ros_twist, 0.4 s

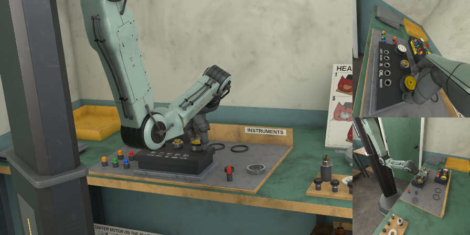R 468 274 105, 0 0 -100, 10 99 0, 35, tips 19 19 149, 20 93 150, 8 52 89, -13 48 79. Base. Camera -476 -1279 747, 47 83 -29, 85 -51 -9

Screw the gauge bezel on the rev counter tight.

twist: {linear: {x: 0.001, y: 0.000, z: -0.001}, angular: {x: 0.00, y: 0.00, z: -1.28}}
gripper: {position: 0.018}
thumb: {thumb_x: 0.003, thumb_y: 0.037, thumb_z: -0.006}
index: {index_x: 0.003, index_y: -0.034, index_z: -0.006}
middle: {middle_x: 0.001, middle_y: 0.000, middle_z: -0.016}
ring: {ring_x: 0.000, ring_y: 0.000, ring_z: -0.012}
cmd_vel: {linear: {x: 0.000, y: 0.000}, angular: {z: 0.000}}
